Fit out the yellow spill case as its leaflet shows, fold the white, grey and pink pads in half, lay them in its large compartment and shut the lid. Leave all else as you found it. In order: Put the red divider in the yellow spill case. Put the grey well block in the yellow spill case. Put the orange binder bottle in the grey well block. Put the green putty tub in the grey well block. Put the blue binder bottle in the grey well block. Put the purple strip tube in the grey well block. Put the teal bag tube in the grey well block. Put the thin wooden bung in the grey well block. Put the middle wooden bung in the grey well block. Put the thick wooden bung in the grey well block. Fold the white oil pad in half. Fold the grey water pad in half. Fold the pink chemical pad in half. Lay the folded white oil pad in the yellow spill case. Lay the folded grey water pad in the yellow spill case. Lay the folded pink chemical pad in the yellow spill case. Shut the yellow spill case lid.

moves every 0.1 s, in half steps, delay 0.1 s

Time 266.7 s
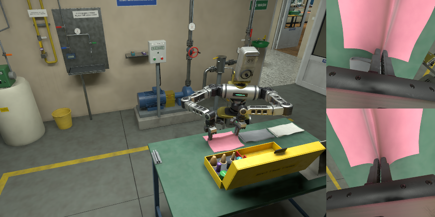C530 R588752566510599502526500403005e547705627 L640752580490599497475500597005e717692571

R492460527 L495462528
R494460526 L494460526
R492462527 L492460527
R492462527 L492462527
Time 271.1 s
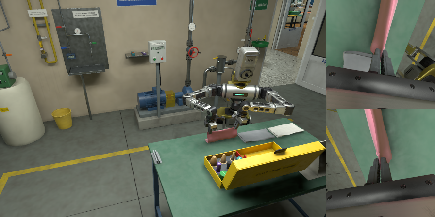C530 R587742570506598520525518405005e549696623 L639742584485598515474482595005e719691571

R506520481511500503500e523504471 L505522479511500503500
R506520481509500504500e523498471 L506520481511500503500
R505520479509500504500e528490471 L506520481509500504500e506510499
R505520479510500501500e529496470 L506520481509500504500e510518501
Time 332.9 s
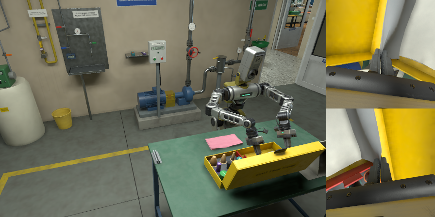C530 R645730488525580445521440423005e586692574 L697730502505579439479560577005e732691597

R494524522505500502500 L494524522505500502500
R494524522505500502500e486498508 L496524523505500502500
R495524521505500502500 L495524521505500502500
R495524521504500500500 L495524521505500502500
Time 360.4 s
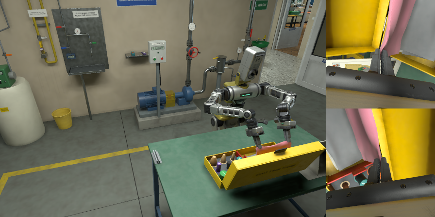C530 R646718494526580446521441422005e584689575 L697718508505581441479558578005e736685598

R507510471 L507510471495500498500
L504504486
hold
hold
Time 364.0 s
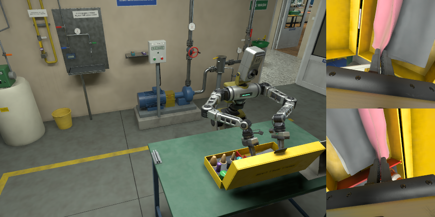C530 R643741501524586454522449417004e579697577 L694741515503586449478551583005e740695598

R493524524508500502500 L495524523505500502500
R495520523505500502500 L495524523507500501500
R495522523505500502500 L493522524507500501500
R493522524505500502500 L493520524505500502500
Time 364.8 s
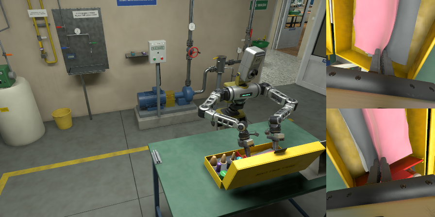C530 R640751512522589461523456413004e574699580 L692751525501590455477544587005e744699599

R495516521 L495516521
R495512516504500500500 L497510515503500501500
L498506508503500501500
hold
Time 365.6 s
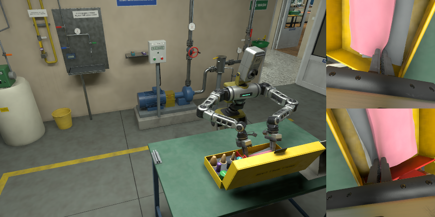C530 R639754516521591463524459412005e572700582 L690754530500591458476541588005e746701599

R500494500 L500494500
hold
R500496500500500500496 L500496500500500500496
R499492503501500502500 L499492503502500499500
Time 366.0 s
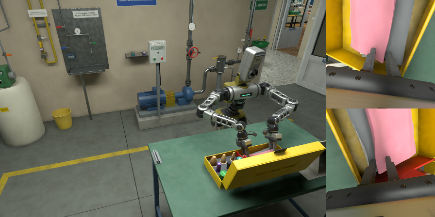C530 R639753516521591463523459412024e572700582 L690753530500591458476541588024e746700599

R498482505503500501504 L498482505503500501503
R499466507503500501500 L498466505503500501500
R497456506503500501500 L498454505503500501503
R498450505503500501500 L498450508503500501500
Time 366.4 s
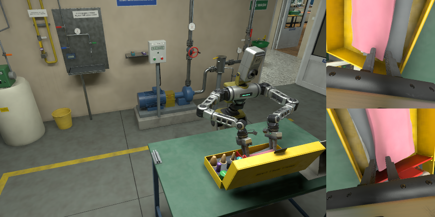C530 R639750517520591465524460411024e572698582 L690750531500591459476540589024e746698599

R498450505503500501512 L497450506503500501510
R500448504500500500500 L500450504500500500500
R498450505496500497504 L500450504496500497505
R497460504495500498500 L499460503495500498500
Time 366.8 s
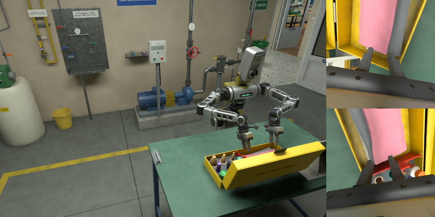C530 R639739518520592466524461411036e571695582 L690739532500592460476538589036e746693599

R499472503 L498472501
R500488500 L500488500
L500496500
R500500500
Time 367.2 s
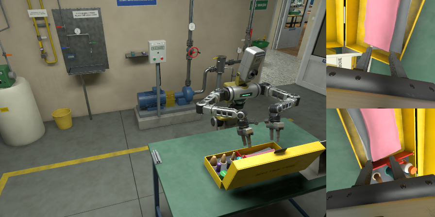C530 R638732519521591463524459412040e570693583 L690732533500591458476541588041e746690600

hold
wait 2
R503492496497504495503 L503492505500500500503
R503482494497510490507 L508480511500500500509
R503472494498516483500e492492507 L514468517
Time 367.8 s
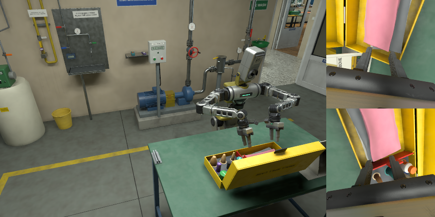C530 R639732519522590463522458412041e570693583 L690732533500591458477541588044e746689600

R502466492496518480505e486490512 L518464520500500500506
R503464489495520478500 L517462523
R503464489495520478504 L518464524500500500505
R503462489495520478500 L521468525
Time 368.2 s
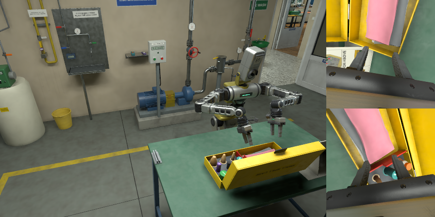C530 R639725517529586457505454411052e568691585 L693725537500591458477541588056e751686602

R503462489495520478505 L524472528500500500503
R505464488495520478500 L525480529
R506464485495520478505 L526484531502500499503
R504466482495520478500 L528486535
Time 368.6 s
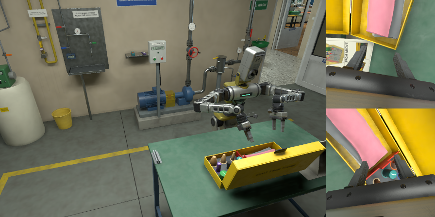C530 R640717514535579449484452414061e566691586 L698719543500591458477541588064e757683605

R503466480495520478506 L529490536503498501500
R504468477495520478500 L531494536
R504470475495520478506 L531494536503500501505
R506470474495520478500 L532494537
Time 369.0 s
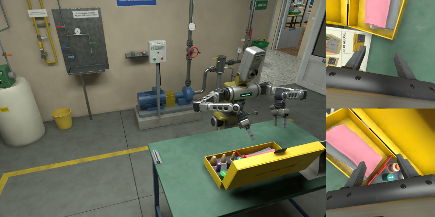C530 R641710510539570441463453420072e566691587 L704716551500591459476540588067e764682610

R504470475495520478505 L532494537503500501503
R504470475495520478500 L532494537
R504470475495520478506 L529494536502500499503
R505470477495520478500 L531494536
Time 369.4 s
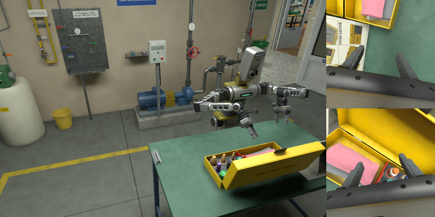C530 R642703505541562433444459428083e567691586 L711715559500592460476539589075e772682615

R505468477495520478505 L531494536503500501503
R504468475495520478500 L532496537
R503470473495520478504 L532496537502500499507
R504474470495520478500 L532498537
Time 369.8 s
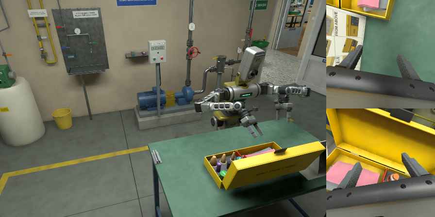C530 R643697500540552425428467439094e569691585 L717714567500592461476538589081e778683622

R504476470496518480500 L530498534503500501500
R503484480498512488500 L520500521
R502494492
hold
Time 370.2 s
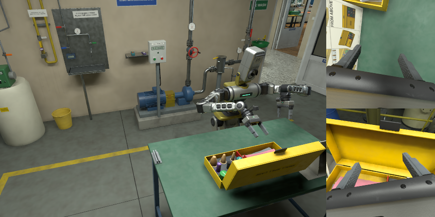C530 R644692494537545419417476449098e572691582 L723713574499592462476537590088e783684628

hold
R503492480497508490500e511496492 L513500516500500500506
R507482459495516482500e522492486 L528500530501500502513
R512480450495520478500e533500477 L535500535503500501500
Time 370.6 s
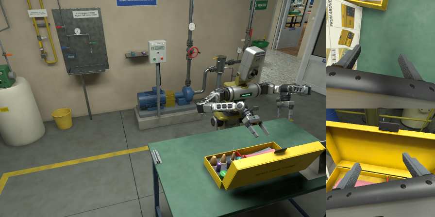C530 R644691492536544417415478452098e572691582 L724713575499592462476537590094e784684630

R511482449495520478500e538504474 L535500535503500501507
R508482448495520478500 L533500535
R507482451495520478500 L531502536503500501500
R508484461495516482500 L526500527
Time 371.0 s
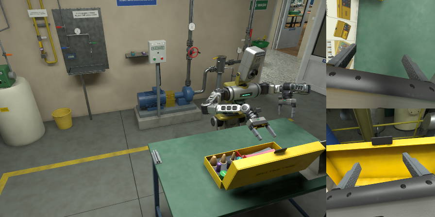C530 R646687481530535411407491465098e580691577 L731713583499593463476536590108e790685639

R505492472496512489500 L517500518
R501496486 L508500510
hold
R500498500500500500500 L500500500
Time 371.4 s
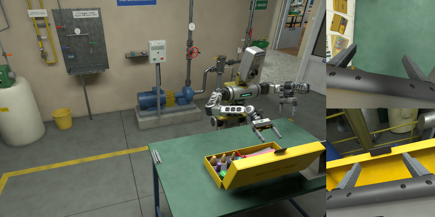C530 R648685475525531408403500474098e586691574 L735713587498593464476535590108e792686645

hold
R501500497
R501504490
R506506481500500500497 L500500500
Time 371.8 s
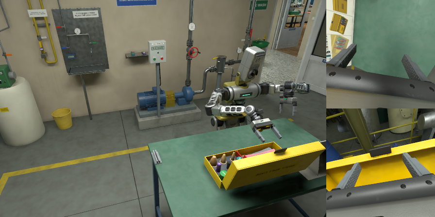C530 R648685475525531408403500474098e586691574 L735713587499593464476535591108e792686645

R510510469
R510512460
R511514458
R511512458
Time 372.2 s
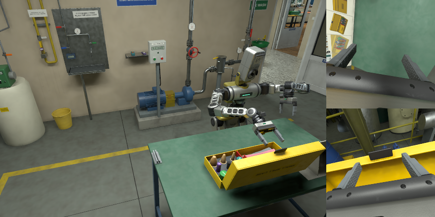C530 R650687469525531408403500474095e592692572 L735713587499593464476535591108e792686645

R511512458
R512512459500500500497
R509510467
R506504478
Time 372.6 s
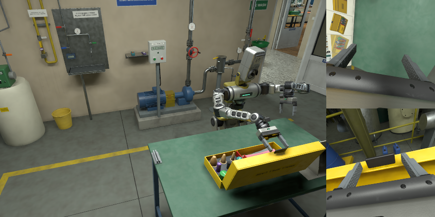C530 R652690459525531408404500474092e602691569 L735713587499593464476535590108e792686645

R501502490
R501500497
hold
hold
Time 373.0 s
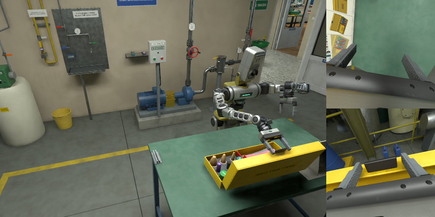C530 R653690456525531408404500474092e606691568 L735713587499593464476535591108e792686645

R500500500500502500495
hold
R500500500500500500495
hold
R500500500500500500495
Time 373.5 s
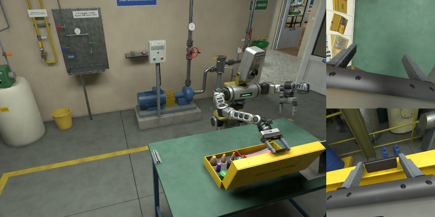C530 R653690456524531408403500474082e606691568 L735713587499593464476535591108e792686645

hold
R500502500500500500495
hold
R500500500500500500495
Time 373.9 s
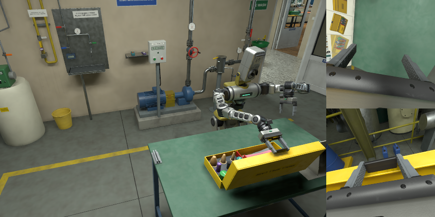C530 R653690456524531408403500474072e606691568 L735713587499593464476535591108e792686645

hold
hold
hold
R500498500500500500495
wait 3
R498498505
R497496511
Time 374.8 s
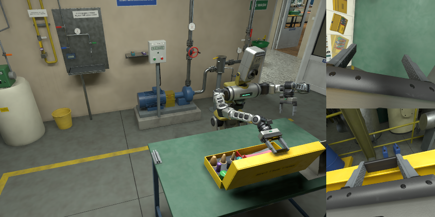C530 R653690457525531408403500474070e606691568 L735713587499593464476535591108e792686645

R494492522502500499500
R492492527503500501500
R491490534
R490490540503500501500
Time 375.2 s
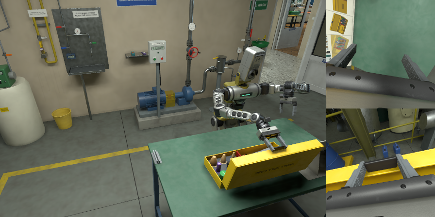C530 R652689461525532408403500474070e601691569 L735713587499593464476535591108e792686645

R488492545504500500500
R488494548505500502500e456492515
R486494549505500502500
R488496548505502502500
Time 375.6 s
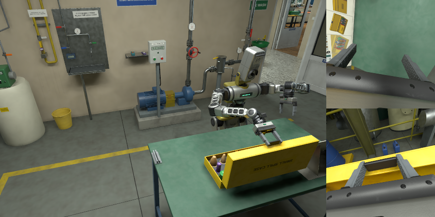C530 R649688471524534409403500474070e591691572 L735713587498593464476535591108e792686645

R488498548505500502500
R488500548505500502500
R488504550505500502500
R488506550505500502500
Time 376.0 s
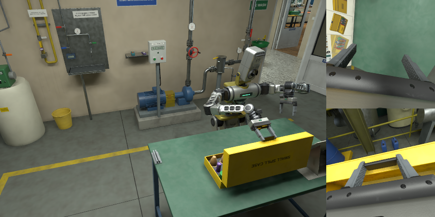C530 R647688481524538410403500474070e584691575 L735713587498593464476535591108e792686645

R488508548505500502500
R488508545505500502500
R493506529505500502500
hold
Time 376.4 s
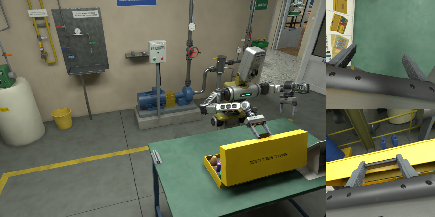C530 R644690490524541412403500474070e577692579 L735713587498593464476535591108e792686645

hold
hold
R495506521503500501500
R490512540505500502500
